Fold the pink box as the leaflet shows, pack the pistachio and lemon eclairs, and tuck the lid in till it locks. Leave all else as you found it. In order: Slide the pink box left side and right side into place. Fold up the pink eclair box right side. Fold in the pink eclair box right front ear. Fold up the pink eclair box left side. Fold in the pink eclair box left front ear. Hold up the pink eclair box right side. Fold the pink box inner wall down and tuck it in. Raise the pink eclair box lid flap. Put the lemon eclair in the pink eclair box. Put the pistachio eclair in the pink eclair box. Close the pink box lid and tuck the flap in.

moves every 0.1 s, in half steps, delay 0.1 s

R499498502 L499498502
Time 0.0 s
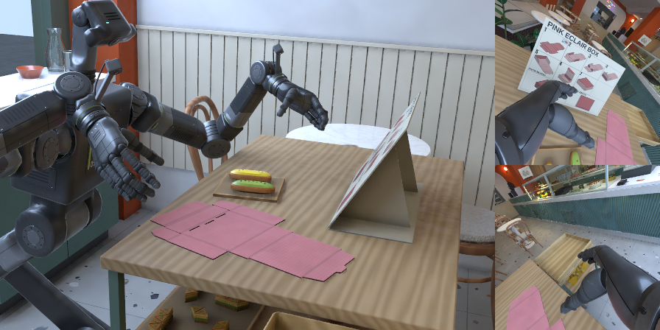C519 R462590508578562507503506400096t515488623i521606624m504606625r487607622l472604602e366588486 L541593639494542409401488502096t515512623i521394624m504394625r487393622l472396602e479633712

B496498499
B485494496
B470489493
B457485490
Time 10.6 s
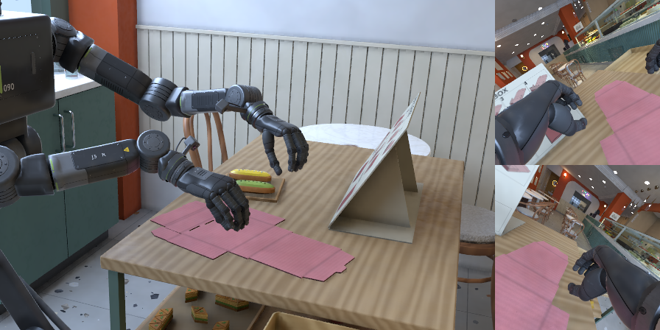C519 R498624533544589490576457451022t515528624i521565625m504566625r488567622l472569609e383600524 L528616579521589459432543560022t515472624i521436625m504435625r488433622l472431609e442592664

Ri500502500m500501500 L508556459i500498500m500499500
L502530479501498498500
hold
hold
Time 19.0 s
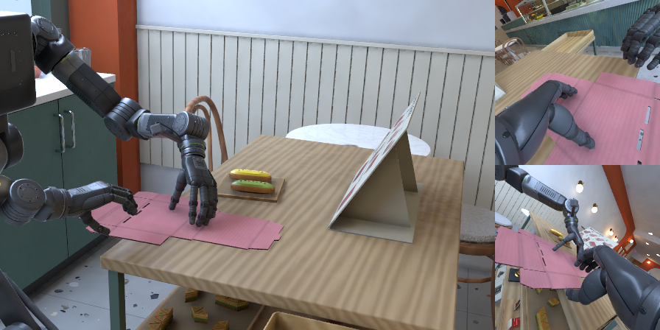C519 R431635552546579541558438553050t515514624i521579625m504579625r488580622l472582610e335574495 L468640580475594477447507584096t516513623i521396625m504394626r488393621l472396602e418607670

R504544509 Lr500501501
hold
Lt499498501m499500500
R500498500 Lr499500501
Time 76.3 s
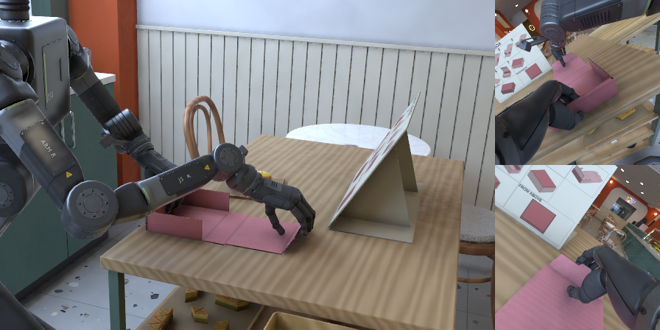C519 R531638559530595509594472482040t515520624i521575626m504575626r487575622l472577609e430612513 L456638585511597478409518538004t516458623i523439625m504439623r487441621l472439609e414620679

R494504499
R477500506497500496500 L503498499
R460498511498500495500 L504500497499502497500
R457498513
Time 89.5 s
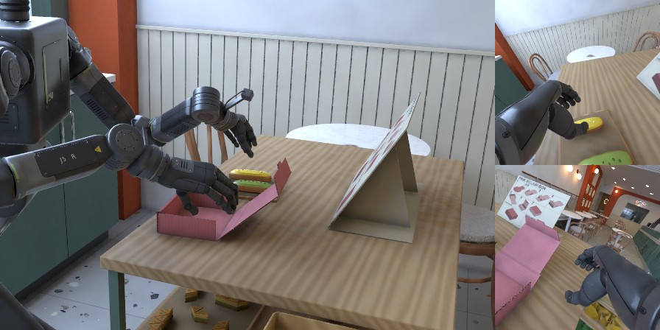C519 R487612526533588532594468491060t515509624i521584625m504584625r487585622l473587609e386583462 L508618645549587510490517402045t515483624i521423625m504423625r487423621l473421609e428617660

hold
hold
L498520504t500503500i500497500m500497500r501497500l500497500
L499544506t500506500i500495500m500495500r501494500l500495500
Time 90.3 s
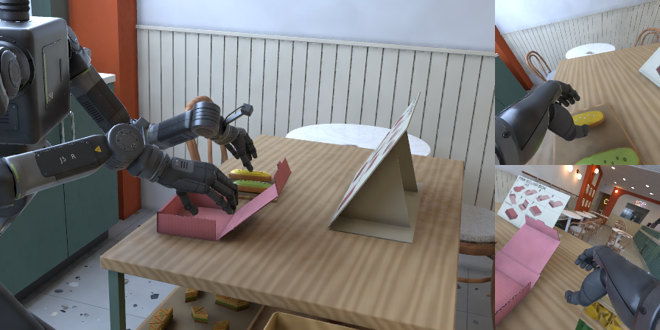C519 R487612526533588532594468491060t515509624i521584625m504584625r487585622l473587609e386583462 L508630646549587510489517402055t515488624i521418625m504418625r487417621l473415609e422621660

L500538500
L497536501
L499522502
hold
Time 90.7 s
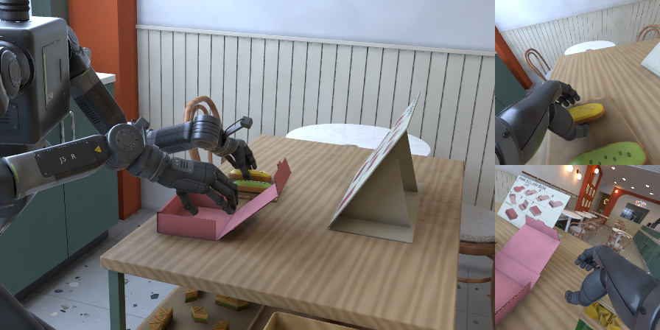C519 R487612526533588532594468491060t515509624i521584625m504584625r487585622l473587609e386583462 L508637646549586510489517402055t515488624i521418625m504418625r487417621l473415609e420623660

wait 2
Lt500493500i500506500m500505500r500506500l500505500
Lt500487500i500511500m500511500r500511500l500511500
L499498502t500487500i500512500m500512500r500512500l500511500
L499496502t500489500i500512500m500512500r500512500l500511500
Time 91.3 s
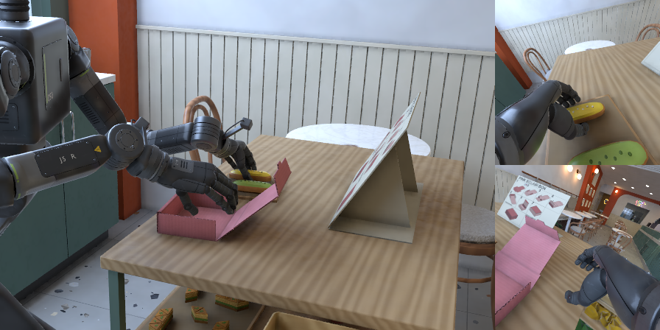C519 R487612526533588532594468491060t515509624i521584625m504584625r487585622l473587609e386583462 L508637646549587510489517402035t515478624i521428625m504428625r487427621l473425609e420623660

L499490502t501500500i501500500m501500500r500505500l500505500
L499480502t501495498i500500499m501499499r500501500e509492505
L496462495t500488497i500502499m500499499r500501500e515490501
L491444486t500488497i500505499m500502499r501502499e521488495
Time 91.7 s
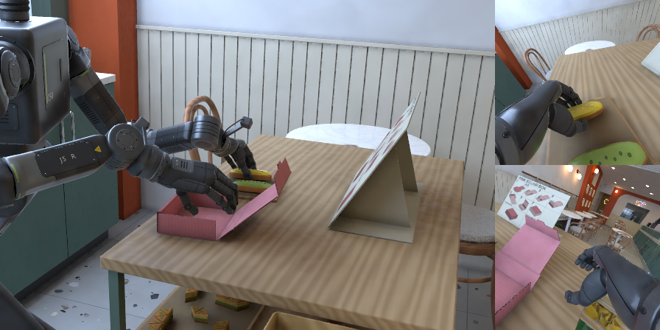C519 R487612526533588532594468491060t515509624i521584625m504584625r487585622l473587609e386583463 L508633646549587510489517402030t516474623i521431625m504428625r487431622l473430609e421622660

L485430469t500489498i500506499m500505499l500501500e524486481
L480426457500502500500t500492498i500505499m500507498r501503499l500503500e523488469
L474438447500516500500t499492498l500504500
L470458446499534502500t499491498m500507499
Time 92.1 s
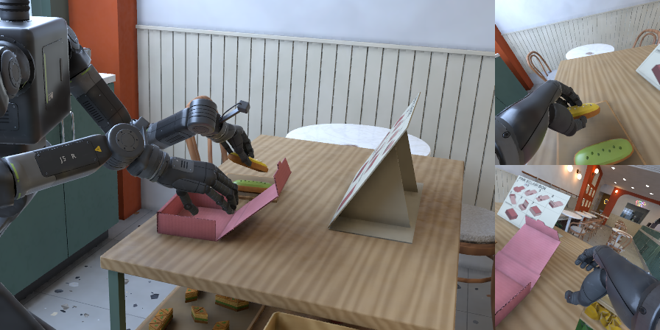C519 R487612526533588532594468491060t515509624i521584625m504584625r487585622l473587609e386583462 L505622639549587509488517402024t517472623i521436624m504429625r488432621l473432609e425620656

L468474445498552504500
L468486445498562504500t499490498m501507499l500501500
L468496442500568504500m501508498l500502500e472512540
L468498437498570504500t498489497e475508543
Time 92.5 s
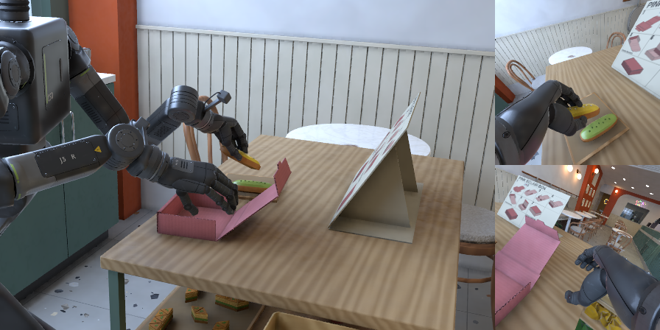C519 R487612526533588532594468491060t515509624i521584625m504584625r487585622l473587609e386583462 L499617627548587491455516412023t517472624i521437624m504429626r488432621l473434609e421622661

L469498436498570504500i500502500e479504543
L469498436498570504500m500509497e483500541
L470498437498570504500i500501500e488496539
L470498437498568504500e494494537
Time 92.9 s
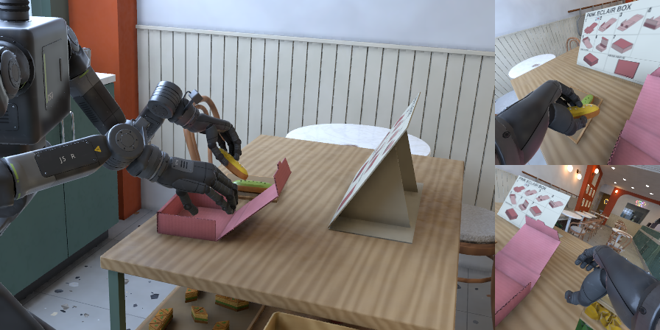C519 R487612526533588532594468491060t515509624i521584625m504584625r487585622l473587609e386583463 L492617613536589471419514443023t517471624i521438624m504430626r488432621l473436609e417622669

L470498437496570503500e502490535
L471498435496570503500e508486532
L473498436498570504500e514480528
L474500434498568504500
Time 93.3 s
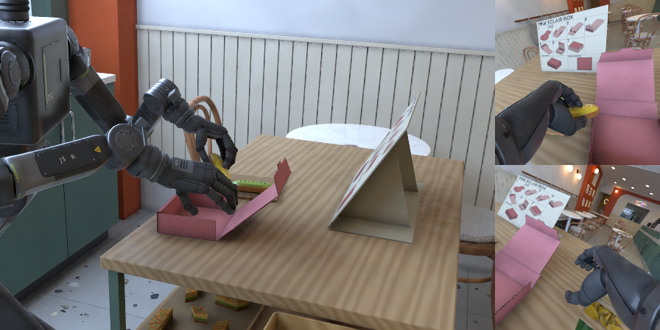C519 R487612526533588532594468491060t515509624i521584625m504584625r487585622l473587609e386583462 L485617600517589457402512486023t517471624i521438624m504430626r488432621l473436609e419620675

L472506433498558504500
L470512429498546504500
L465522425498528504500t497489497i500502499r500502500
L466528428
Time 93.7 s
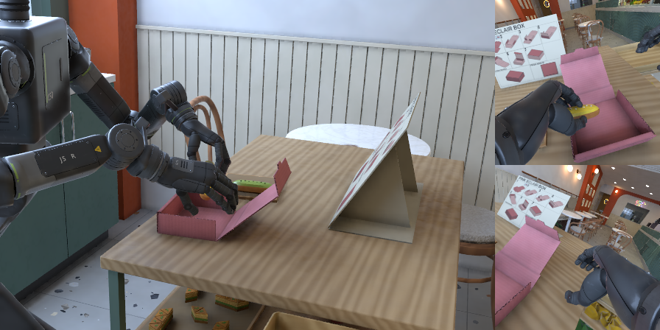C519 R487612526533588532594468491060t515509624i521584625m504584625r487585622l473587609e386583462 L478620584497589454403510524022t517471624i521438624m504430626r488432621l473436609e422618673

L474524450
hold
hold
L502498505498500499500
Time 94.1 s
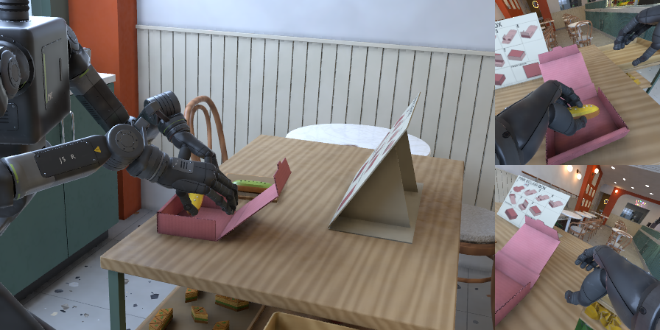C519 R487612526533588532594468491060t515509624i521584625m504584625r487585622l473587609e386583463 L475623577497589454404509525022t516471624i521439623m504430626r487432622l473436609e421620668

hold
L499498502
R500498500 L499508502
L496528503
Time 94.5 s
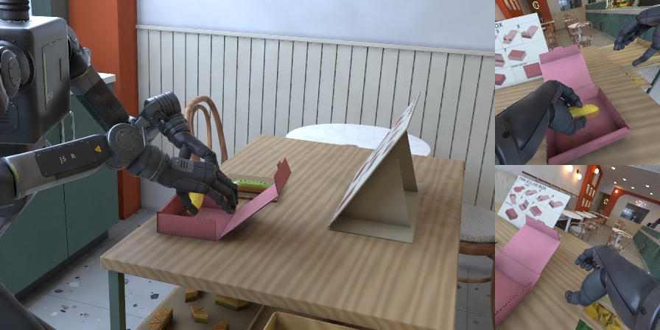C519 R487612526533588532594468491060t515509624i521584625m504584625r487585622l473587609e386583463 L475623577497588453404510525022t516471624i521439623m504430626r487432622l473436609e420621668

L497544505
L498546504
L499542502t498491498i500500501
L499538502t497494498i500498501m501508497
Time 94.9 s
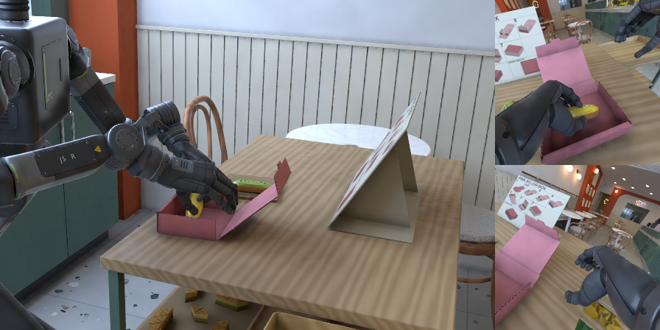C519 R487612526533588532594468491060t515509624i521584625m504584625r487585622l473587609e386583462 L474631578497588453404510525022t516471624i521439623m504430626r487432622l473436609e416623670

L499534502
L499526502t498492498i499501500m501506498
L500516500r500501500
L499514502t500492498m500504499
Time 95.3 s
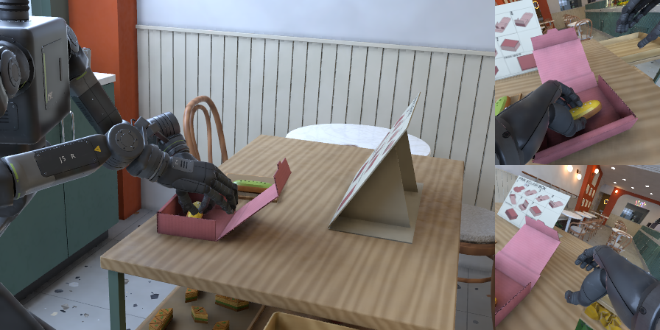C519 R486612526534588532594468491060t515509624i521584625m504584625r487585622l473587609e386582463 L474636578498588453404511525025t515473624i521436625m504431625r488433622l473436609e413624670

hold
Li500503499
hold
Lt500494499m500503499
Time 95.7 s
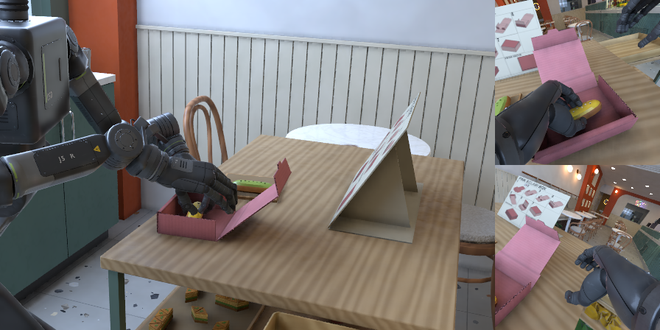C519 R486612526534588532594468491060t515509624i521584625m504584625r487585622l473587609e386582462 L474636578498588453404511525025t515473624i521436625m504431625r488433622l473436609e413624670

L499506502t500498500i500501500m500501500
L501500503t500501500i500499500m500499500r500499500l500499500
L502498501t500501500i500498500m500498500r500498500l500498500
L502496501t500502500i500497500m500498500r500497500l500497500
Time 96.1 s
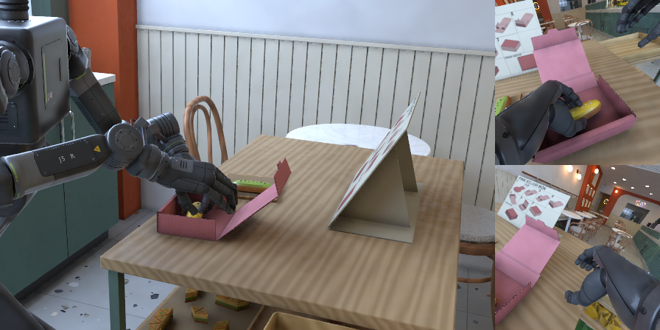C519 R487612526534588532594468491060t515509624i521584625m504584625r487585622l473587609e386582462 L474636578497588453404510525027t515475624i521435624m504431625r488432622l473435609e414624670

L499482502t500502500i500497501m500497500r500497500l500497500
L499462502t500505500i500493501m500495500r500493500l500493500e522488501
L499438502t500505500i500492500l500489500e533484497
L503428504t500504500i500494500
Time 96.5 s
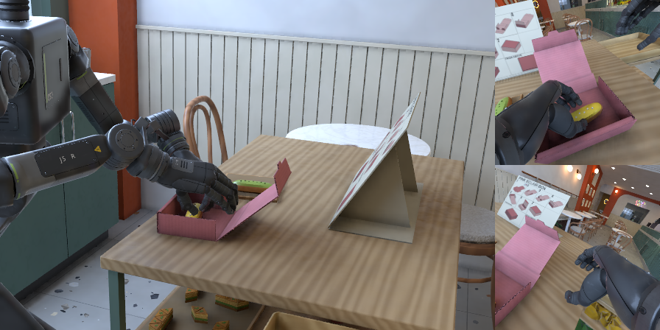C519 R487612526533588532594468491060t515509624i521584625m504584625r487585622l473587609e386583462 L474631578497588453404510525036t515479624i521429625m504426625r487426622l473429610e417622670

L506422510500496500500i500497500
L513426518500488500500
L521446536501466498500t500501500i500499500
L532472551501446498500
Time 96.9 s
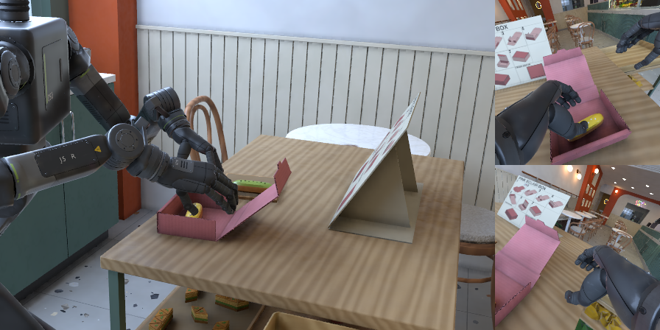C519 R487612526533588532594468491060t515509624i521584625m504584625r487585622l473587609e386583462 L476617580500588453402510519042t515481624i521425625m504425625r487424622l473422609e423619668

L538494561502434496500
L543502564502430496500e492510477
L545506565502428496500e510494490
L545506565502428496500e518490487
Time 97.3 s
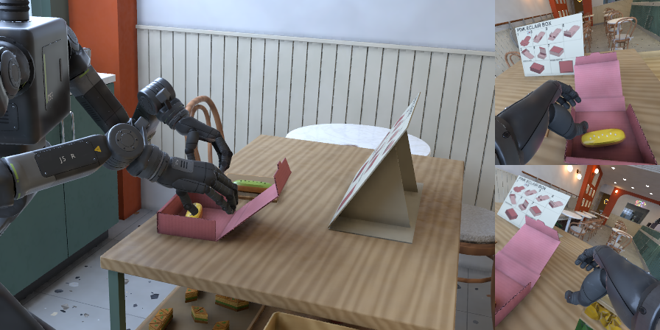C519 R487612526534588532594468491060t515509624i521584625m504584625r487585622l473587609e386583462 L485615591521589459404512476043t515482624i521424625m504425625r487424622l473422609e422621664

L546506567502428496500e517494477
L547506566502430496500
L548506564502430496500
L548504564502428496500
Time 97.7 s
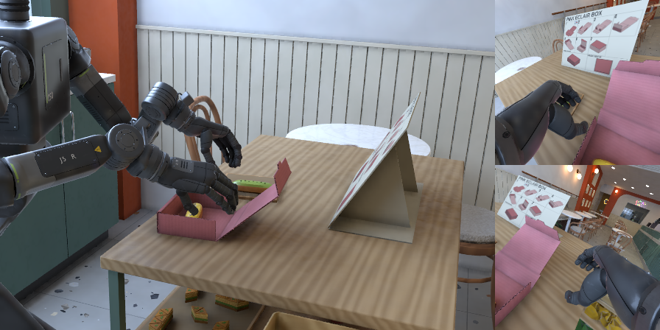C519 R487612526533588532594468491060t515509624i521584625m504584625r487585622l473587609e386583462 L494617604540588474426514435043t515482624i521424625m504425625r487424622l473422609e425620659

L548504564502428496500
L549504565504428497500e531478455
L550506563502430496500e528478447
L548504559502434496500e518482432
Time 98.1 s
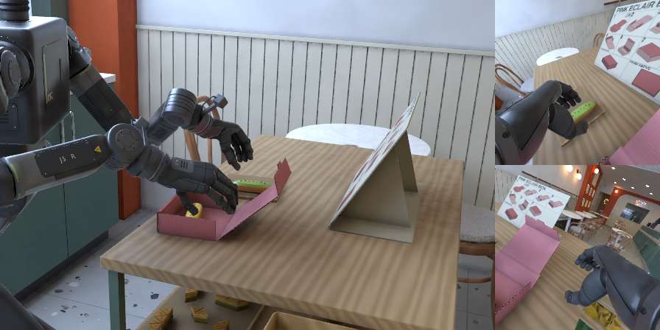C519 R487612526533588532594468491060t515509624i521584625m504584625r487585622l473587609e386583462 L504618617549587497465516408043t515482624i521424625m504425625r487424622l473422609e430616649

L528504540501456498500e507492445
hold
hold
hold
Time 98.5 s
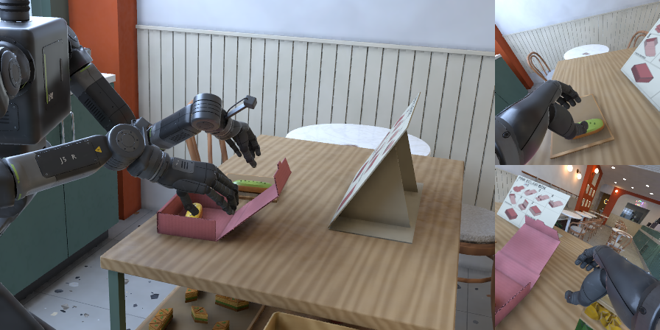C519 R487612526533588532594468491060t515509624i521584625m504584625r487585622l473587609e386583462 L510618624549587510489517402043t515482624i521424625m504425625r487424622l473422609e430615642

hold
L500522500498502504500t500506500i500494500m500494500r500494500l499494500e499500506
L500544500496502507500t500507500m500493500r500493500l500494500e499502515
L501558503495502509500i500495500l500495500e498502521
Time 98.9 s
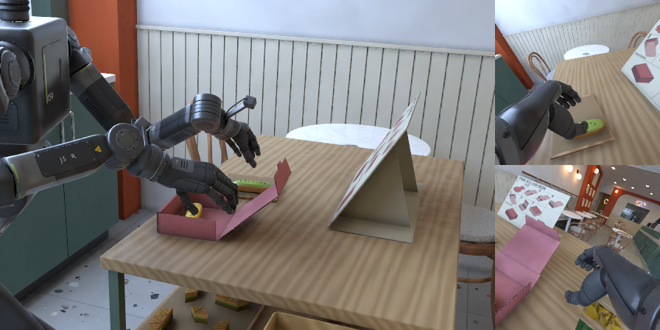C519 R487612526534588532594468491060t515509624i521584625m504584625r487585622l473587609e386583462 L510622624547588508488516402052t515486624i521420625m504420625r487419622l472417610e430615644

L500554504495502509500e496506516
L498546504e492508507
L497542501
L499536502
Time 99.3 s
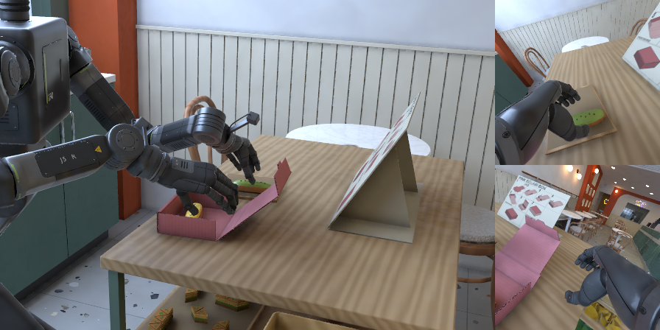C519 R487612526533588532594468491060t515509624i521584625m504584625r487585622l473587609e386583462 L509632624544590506487513402056t515489624i521418625m504418625r487417622l473415610e429617646

L499534502
L499522502
hold
hold
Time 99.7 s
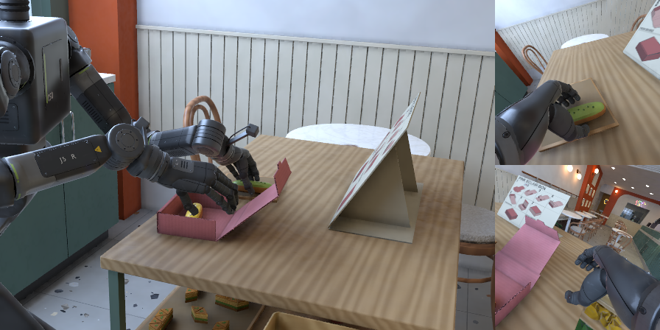C519 R487612526533588532594468491060t515509624i521584625m504584625r487585622l473587609e386583462 L509637624544590506487513402056t515489624i521418625m504418625r487417622l473415610e427618646

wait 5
Lt500493500i500506500m500505500r500506500l500504500
Lt500488500i500511500m500511500r500511500l500510500
L499498502t500487500i500512500m500511500r500512500l500510500
Lt500490500i500512500m500511500r500512500l500510499
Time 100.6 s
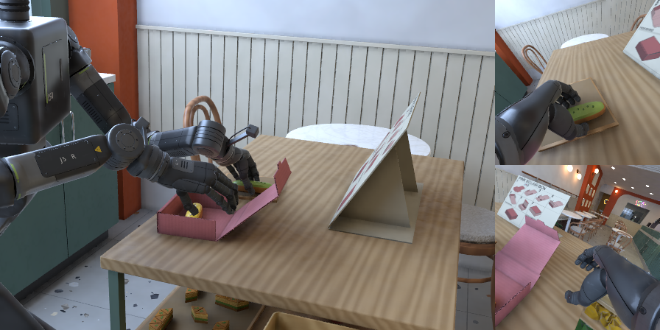C519 R487612526533588532594468491060t515509624i521584625m504584625r487585622l473587609e386583462 L510637624544590506487513402040t515480624i521426625m504425625r487425622l473423610e427618646

Lt500492500i500505500m500504500r500506500l500509500
L499498502t500499500i500501500m500499500r500501500l500505500
Lt501493498i500502499m500499500r500502499
Lt501488497i499505498m500501499
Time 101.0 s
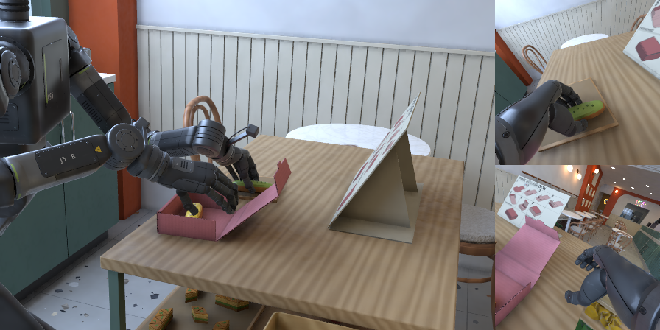C519 R487612526533588532594468491060t515509624i521584625m504584625r487585622l473587609e386583462 L509637624544590506487513402033t515478625i521431626m504429625r487431622l473432609e427618646

Lt501487497i499506498m500503499
Lt500486497i500509498m500505499l500502500
L499494502
L499488502
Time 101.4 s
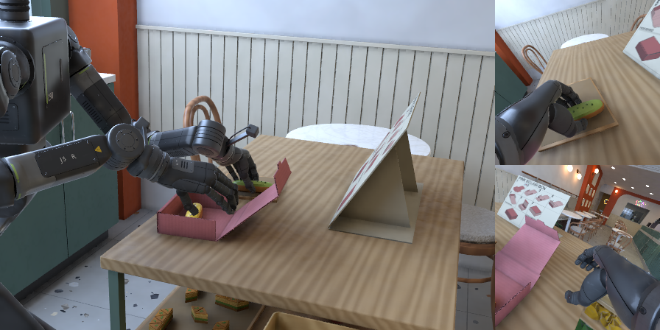C519 R487612526533588532594468491060t515509624i521584625m504584625r487585622l473587609e386583462 L510637624544590506487513402031t516476624i521431625m504430625r487431622l473433609e427618646

L497472501m500503499
L496454498
L496434491
L492422482e510488460
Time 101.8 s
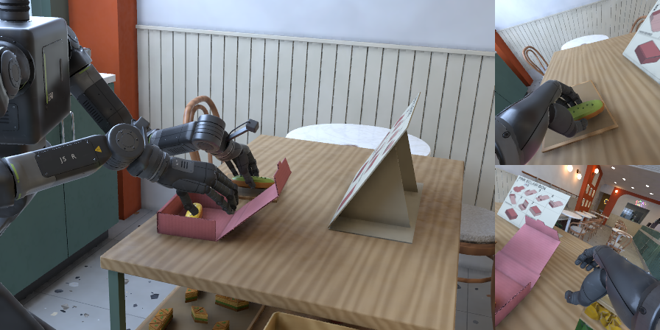C519 R487612526533588532594468491060t515509624i521584625m504584625r487585622l473587609e386583462 L509629623544590506487513402031t516477624i521431625m504430625r487431622l473433609e429616645

L486426475500510500500e499496459
L482446470499528502500e498502495
L481468467500546500500t499486496e500504538
L481482467500558500500e495508556
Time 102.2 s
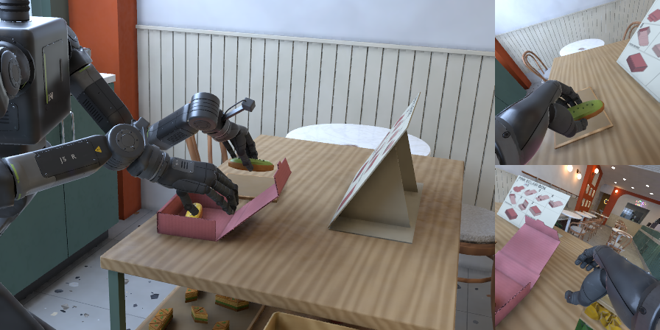C519 R487612525533588533594468491060t515509624i521584625m504584625r487585622l473587609e386583462 L507619618544590501475513404031t516477624i521431625m504430625r487431622l473433609e430616643

L480492465499566502500e489510562
L480496462498570504500e485510558
L478498456498570504500e485510553
L479498455499568502500e484508546
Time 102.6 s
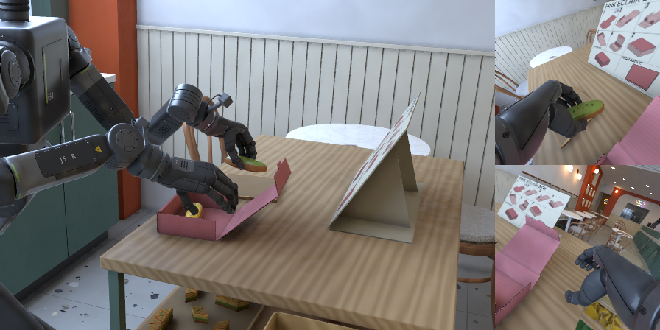C519 R487612526533588532594468491060t515509624i521584625m504584625r487585622l473587609e386583463 L502617608537591480432512428031t515476624i521431625m504430625r487431622l473433609e427618655

L479498455499568502500e492502550
L481498456497570501500e506484565
L482498457496568503500e511478565
L481498458498568504500t498486497e510478553
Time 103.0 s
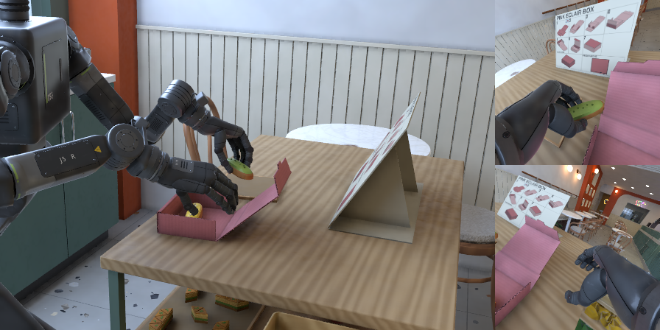C519 R487612526533588532594468491060t515509624i521584625m504584625r487585622l473587609e386583462 L498617599523591465407511466031t515476624i521432625m504430625r487431622l473433609e427616666

L481498456498568504500e510482537
L483498455497568501500e513480532
L482502452497562501500
L479508446497550501500
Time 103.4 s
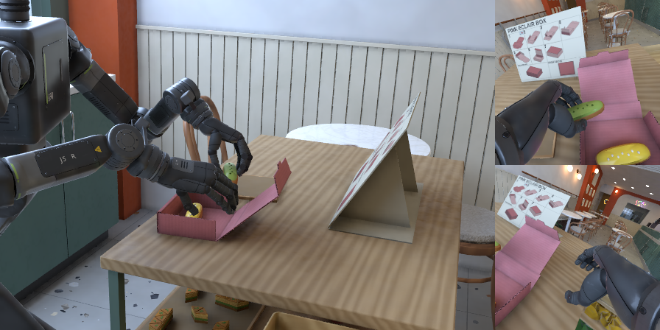C519 R487612526533588532594468491060t515509624i521584625m504584625r487585622l473587609e386583462 L494617590506591459401509505031t514477624i521432625m504430625r487431622l473433609e430613672

L473518436499534502500
L468528428499516502500
L473526440
L483516468
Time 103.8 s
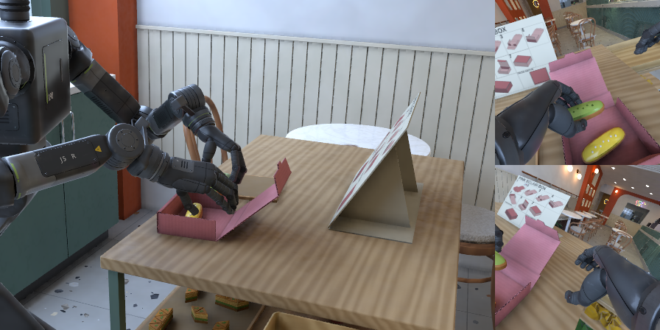C519 R487612526533588532594468491060t515509624i521584625m504584625r487585622l473587609e386583462 L488622577497591458404508525031t514477624i521432625m504430625r487431622l473433610e430614666

hold
hold
hold
L499518502500498500500
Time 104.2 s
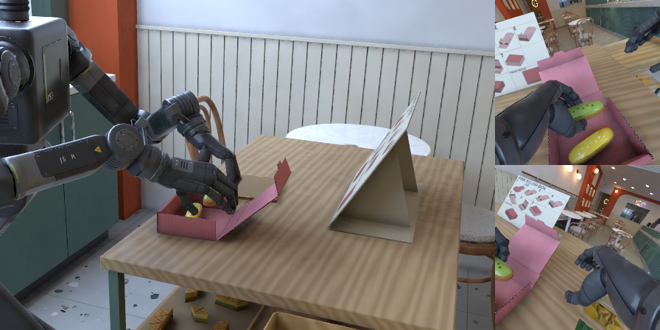C519 R487612526533588532594468491060t515509624i521584625m504584625r487585622l473587609e386583462 L487623575497591458404508525031t514477624i521432625m504430625r487431622l473433610e430615665

L498538499500496500500
L496550498500496500500
L497544501498496499500
L499542502
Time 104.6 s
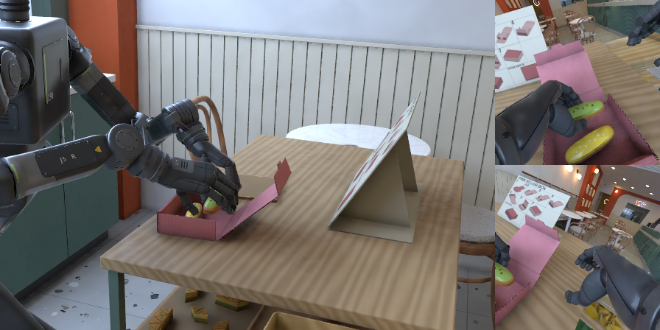C519 R487612526533588532594468491060t515509624i521584625m504584625r487585622l473587609e386583462 L487631574498591458403508523031t514477624i521432625m504430625r487431622l473433610e426618665

L498538504
L499530502
L499520502
L499508502
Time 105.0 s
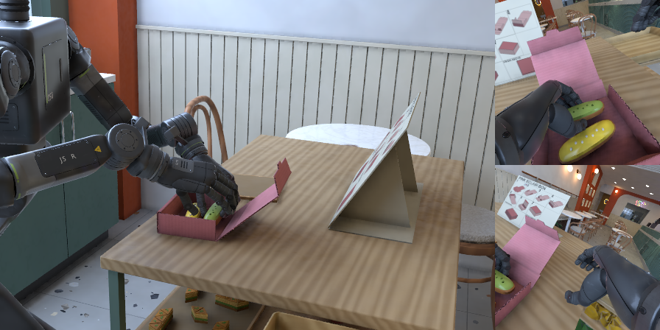C519 R487612526533588532594468491060t515509624i521584625m504584625r487585622l473587609e386583462 L486638574498591458403509522031t514477624i521432625m504430625r487431622l473433610e423620665

L499502502
hold
hold
R544508507497502510500t500495500i500506500m500506500r500505500l501502500e543552530 L499500502t500493499i499504500m500501500r500501500
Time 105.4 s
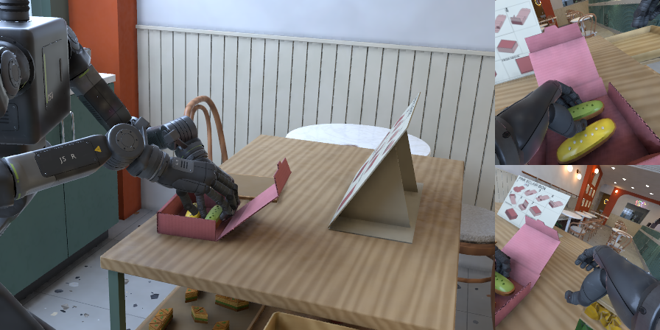C519 R487612526533589532594468491060t515509624i521584625m504584625r487585622l473587609e386583462 L486638574498590457403509522031t514477624i521432625m504430625r487431622l473433610e423620665

R586516517495504518500t500489500i500511500m500511500r500511500l500507498e593582559 Lt499500500i500501500m500501500r500501500l500501500
R617522526494504524500t500484500i500515500m500515500r500513500l500512495 Lt500501500i500499500m500499500r500499500l500499500
R617524526491504525500t500483499i500516499m500516500r500513500 L503500504t500501500i500498500m500498500r500498500l500498500
R618524525491506525500r500509500l500507496 L501486503t500501500i500497500m500497500r500497500l500497500
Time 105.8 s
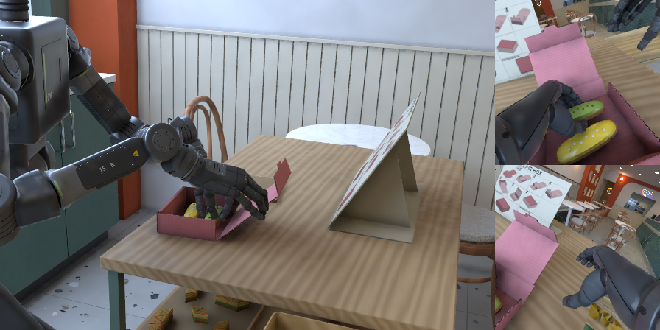C519 R508617530519594528598483489096t515490624i521604625m504603626r487601622l473596606e408596475 L486638574498591457403508522035t514479624i521430626m504429625r487430622l473432610e423620665

R614522524491506525500r500507499l499506497 L499472502t500502500i500497500m500497500r500496500l500496500
R611522525491506525500l499506497 L497454501t500504500i500497500m500497500r500496500l500496500
R608522528492506523500l499506497 L497446501t500503500i500496500r500495500l500493500
R588524540493506521500l499505497 L497428501m500498500l500493500e533476497
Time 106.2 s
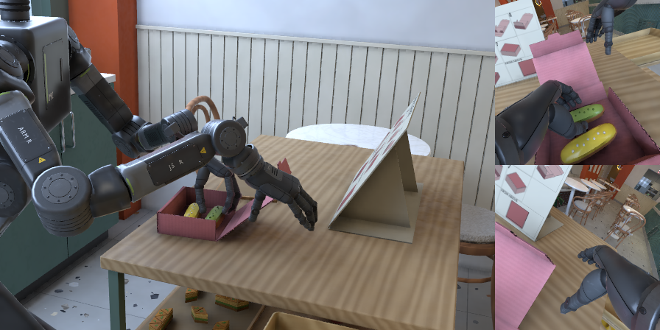C519 R527622534505597524599498487096t515488623i521606624m504606625r487606621l473601604e431595492 L487631575498591457403509522041t514482624i521426626m504425625r487425622l473427610e425618665

R567524554493508517500 L492416502
R541522567495508513500 L472424510498498490500t501500500
R522520578495510509500 L448450517498494478500
R511522585497508510500 L418482526497488467500
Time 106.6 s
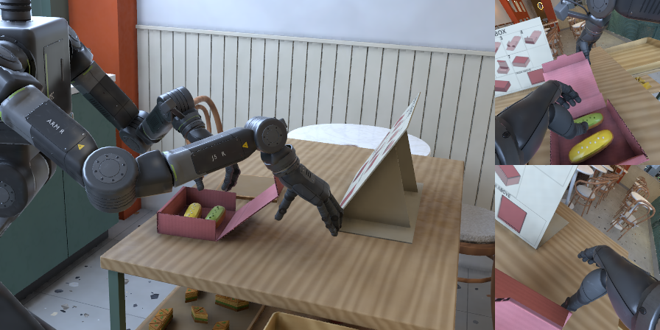C519 R537627548495598520598509481096t515487623i521606624m504606625r487606621l473601604e444592509 L481617576508590457403518519043t515482624i521425626m504424625r487423622l473422610e427616666

R507520585498508508500 L399506532495486459500
R505512559497506505500 L386518535494484456500
R501504528 L385522534492484455500e360548550
L385522534492484455500e351534550
